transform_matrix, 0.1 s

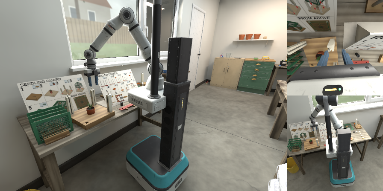R 365 373 932, 0 1 -100, 20 -98 -1, 44. Base. Camera -638 767 1209, 69 -64 -35, -68 -73 0
matrix: 0.980 0.200 0.002 0.365 0.200 -0.980 0.009 0.373 0.003 -0.008 -1.000 0.932; gripper: 0.044
base: 0.000 0.000 0.000

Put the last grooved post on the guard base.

matrix: 0.980 0.199 0.000 0.371 0.199 -0.980 0.007 0.318 0.002 -0.007 -1.000 0.947
